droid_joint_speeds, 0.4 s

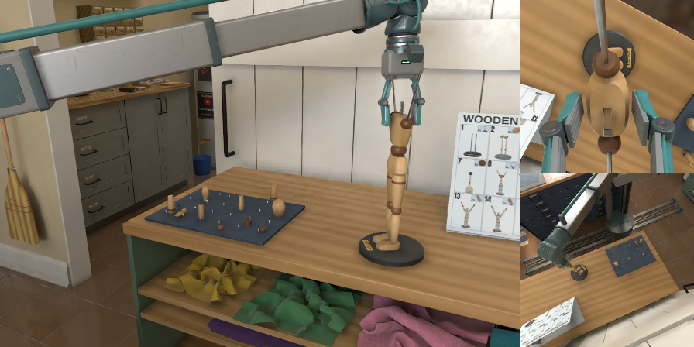R joints 45 100 264 265 -9 -102 -74, 711 -705 296, -14 -8 -99, -47 88 -1, 47. Torso joints 703. Base. Camera -230 -880 474, 84 45 -30, 46 -89 -2

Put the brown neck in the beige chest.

[-0.03, 0.14, 0.011, 0.011, 0.03, -0.14, 0.01, 0.72, 0.000, 0.000, 0.000, 0.000]
